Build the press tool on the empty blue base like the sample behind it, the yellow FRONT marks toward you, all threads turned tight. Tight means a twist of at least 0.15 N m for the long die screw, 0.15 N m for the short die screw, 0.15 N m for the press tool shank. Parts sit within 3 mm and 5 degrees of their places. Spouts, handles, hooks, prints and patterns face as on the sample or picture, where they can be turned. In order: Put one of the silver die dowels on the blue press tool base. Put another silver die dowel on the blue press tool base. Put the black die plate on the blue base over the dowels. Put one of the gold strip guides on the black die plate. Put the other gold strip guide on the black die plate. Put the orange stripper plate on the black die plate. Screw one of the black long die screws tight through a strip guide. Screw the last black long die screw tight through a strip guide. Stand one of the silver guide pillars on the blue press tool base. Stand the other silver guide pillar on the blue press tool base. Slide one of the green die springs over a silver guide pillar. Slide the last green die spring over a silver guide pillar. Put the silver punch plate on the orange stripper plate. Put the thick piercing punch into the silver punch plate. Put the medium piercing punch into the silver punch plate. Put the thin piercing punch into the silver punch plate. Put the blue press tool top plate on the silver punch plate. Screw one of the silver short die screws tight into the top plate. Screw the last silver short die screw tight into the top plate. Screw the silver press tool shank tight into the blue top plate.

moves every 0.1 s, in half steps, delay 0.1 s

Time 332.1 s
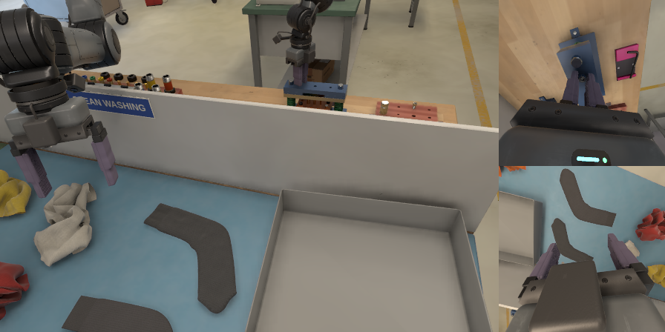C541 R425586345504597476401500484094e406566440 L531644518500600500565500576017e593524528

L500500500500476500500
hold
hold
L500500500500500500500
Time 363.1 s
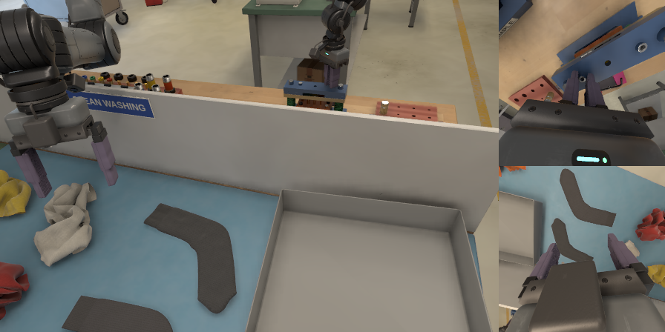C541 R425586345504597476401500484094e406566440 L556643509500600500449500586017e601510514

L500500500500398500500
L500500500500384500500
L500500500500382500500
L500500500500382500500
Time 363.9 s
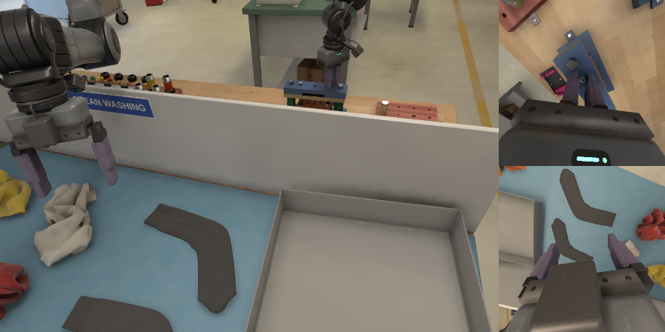C541 R425586345504597476401500484094e406566440 L556643509500600500419500441017e601510515

L500500500500382500500
L499500498500382500500
L500500500500382500500
L500500500500382500500e501500494
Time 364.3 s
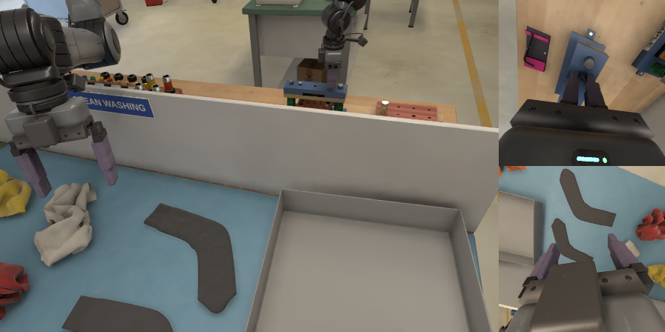C541 R425586345504597476401500484094e406566440 L556643509500600500496500400017e601510515

L500500500500382500500
L500500497500382500500
L500500503500382500500
L501500502500382500500
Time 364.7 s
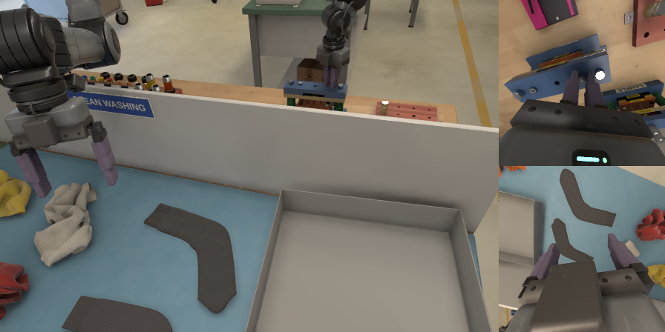C541 R425586345504597476401500484094e406566441 L556643509500600500576500435017e601510515

L500500500500382500500
L502500499500382500500
L500500500500382500500
L500500500500382500500
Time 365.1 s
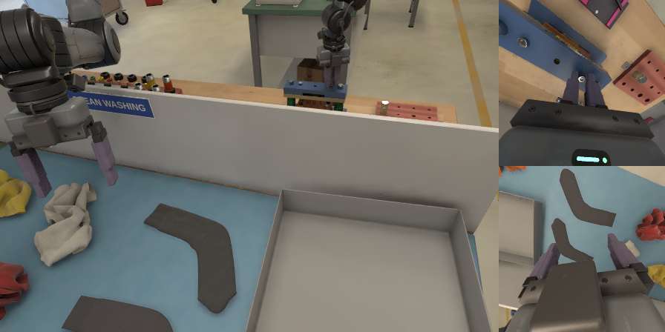C541 R425586345504597476401500484094e406566441 L556643509500600500598500518017e601510515

L500500500500388500484
L498500501500416500500
L500500500500448500500
L500500500500476500500
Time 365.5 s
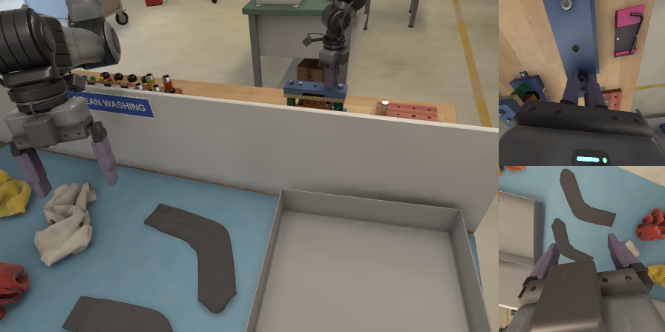C541 R425586345504597476401500484094e406566441 L556643509500600500562500579017e601510516

L500500500500492500500
hold
hold
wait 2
L500500500500516500500
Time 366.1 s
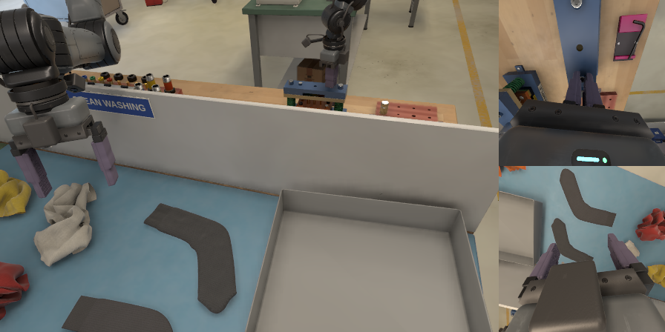C541 R425586345504597476401500484094e406566441 L556643509500600500556500583011e601510516

L500500500500538500500
L500500500500568500500
L500500500500596500500
L500500500500608500500
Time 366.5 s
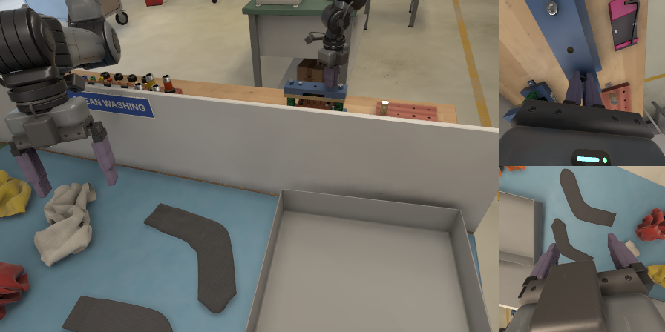C541 R425586345504597476401500484094e406566441 L556643509500600500583500555011e601510516

L500500500500608500500
L500500500500608500500
L500500500500610500500
L500500500500610500500
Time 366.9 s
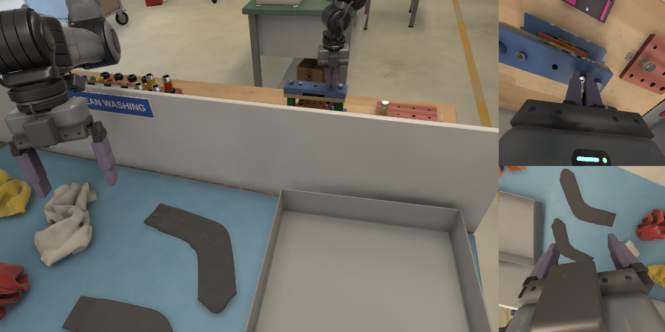C541 R425586345504597476401500484094e406566441 L556643509500600500597500476011e601510515

L500500500500610500500
L500500500500610500500
L500500500500608500500
L500500500500608500500
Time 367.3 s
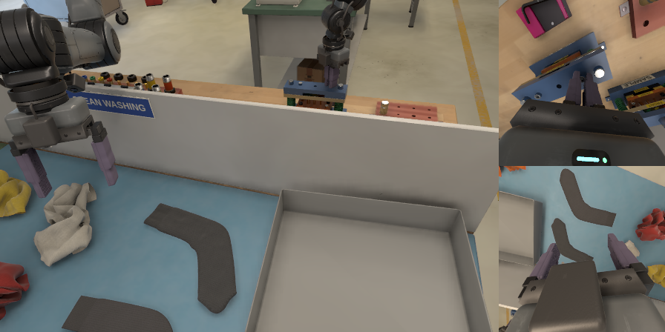C541 R425586345504597476401500484094e406566441 L556643509500600500547500412011e601510515

L500500500500610500500e502498493
L500500500500610500500
L500500500500610500500
L500500500500608500500
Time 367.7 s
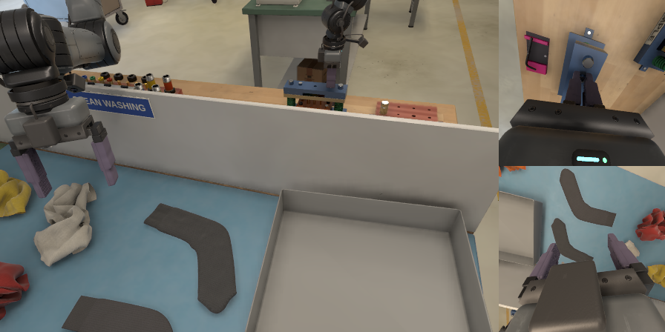C541 R425586345504597476401500484094e406566441 L556643509500600500467500406011e601510514

L500500500500608500500
L500500500500610500500
L500500500500610500500
L500500500500608500500
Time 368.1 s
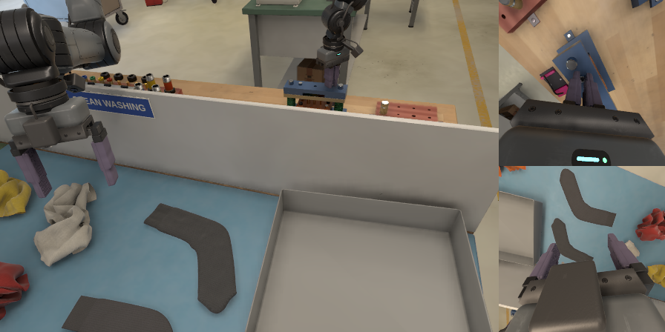C541 R425586345504597476401500484094e406566441 L556644509500600500408500461011e601510514

L500500500500608500500
L500500500500610500500
L500500500500610500500
L500500500500610500500
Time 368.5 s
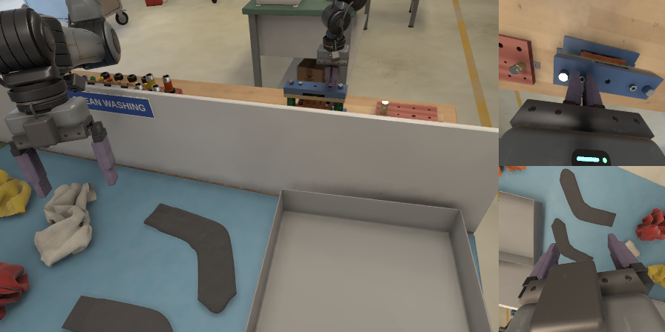C541 R425586345504597476401500484094e406566440 L556644509500600500409500542011e601510514

L500500500500604500510
L500500500500578500506
L500500500500550500500
L500500500500526500500
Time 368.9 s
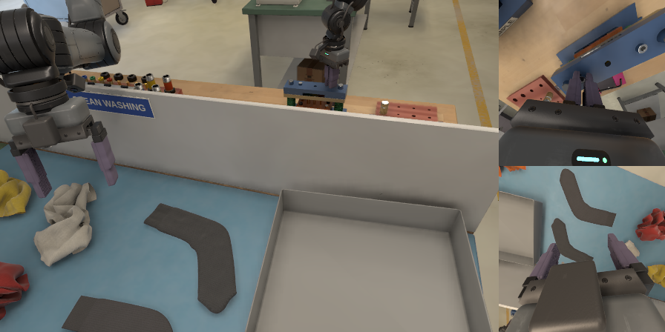C541 R425586345504597476401500484094e406566441 L556644509500600500455500589011e601510514

hold
hold
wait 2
L500500500500482500500
L500500500500462500500
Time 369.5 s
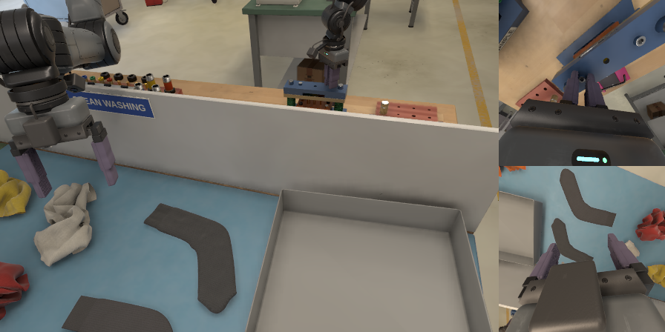C541 R425586345504597476401500484094e406566441 L556644509500600500461500592017e601510514

L500500500500428500500
L500500500500398500500
L500500500500386500500
L500500500500382500500
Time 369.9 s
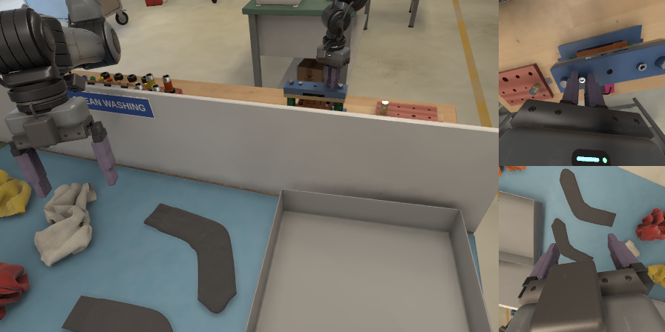C541 R425586345504597476401500484094e406566441 L556644509500600500421500561017e601510514

L500500500500382500500
L500500500500382500500
L502500499500382500500e501500494
L500500500500382500500
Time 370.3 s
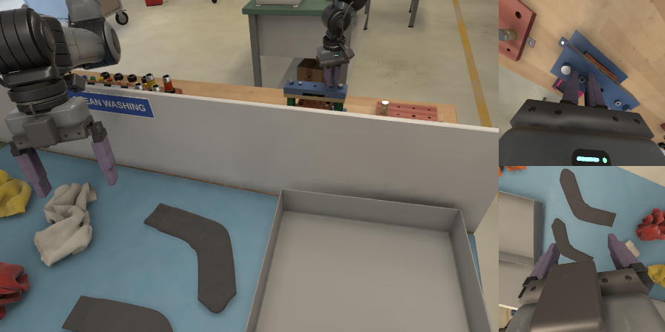C541 R425586345504597476401500484094e406566440 L556644509500600500403500476017e601510515

L500500497500382500500
L500500503500382500500
L500500500502382499500
L500500500500382500500
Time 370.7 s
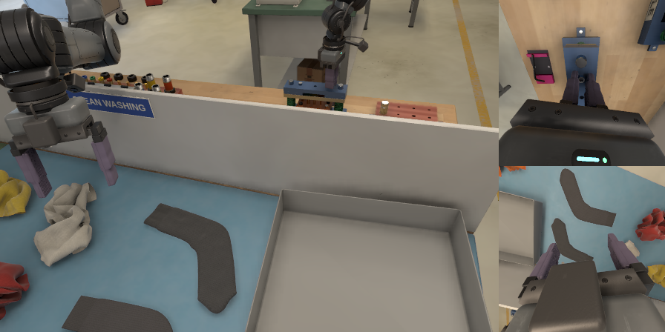C541 R425586345504597476401500484094e406566441 L556644509500600500458499409017e601510514

L499500498500382500500
L500500503500382500500
L500500500500382500500
L500500500500382500500
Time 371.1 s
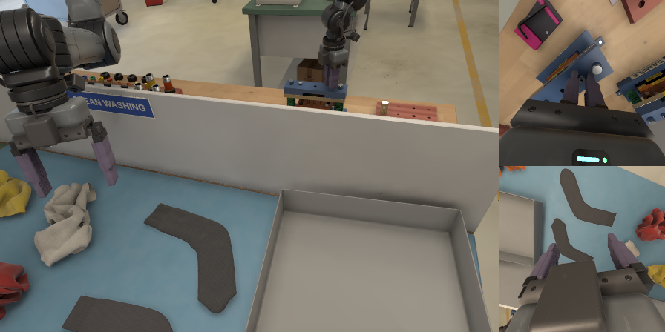C541 R425586345504597476401500484094e406566441 L556644509500600500545500411017e601510515

L502500499500382500500
L500500500500382500500
L500500500500382500500
L500500500500384500500
